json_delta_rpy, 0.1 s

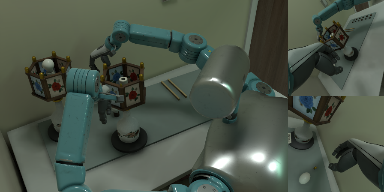R 762 -171 213, 0 2 -100, 99 13 0, 30, tips 15 24 125, 24 69 125, 6 69 125. L 498 140 313, 0 0 -100, -50 87 0, 24, tips 15 -27 124, 24 -66 125, 6 -66 125. Base. Camera 2 682 927, 43 -67 -60, -86 -51 -5

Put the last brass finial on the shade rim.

{"right": {"position": {"x": 1.2, "y": 0.2, "z": -17.3}, "rotation": {"roll": 0.0, "pitch": 0.1, "yaw": 4.0}}}
